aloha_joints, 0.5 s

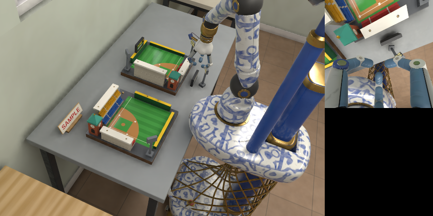R joints -12 13 -60 134 18 42 85, 285 -212 991, 0 1 -100, -83 -56 -1, 29, tips 0 -23 133, 19 11 132, -20 11 132. Torso joints 579. Base. Camera 129 961 1934, 17 -65 -74, -92 -37 12
[-0.201, 0.221, -1.041, 2.331, 0.306, 0.727, 1.481, 0.20, 0.000, -0.023, 0.133, 0.019, 0.011, 0.132, -0.020, 0.011, 0.132, 0.579, 0.000, 0.000, 0.000]

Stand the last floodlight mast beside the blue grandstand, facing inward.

[0.069, 0.329, -0.993, 2.333, 0.451, 0.681, 1.258, 0.21, 0.000, -0.023, 0.133, 0.019, 0.012, 0.132, -0.020, 0.012, 0.132, 0.579, 0.000, 0.000, 0.000]
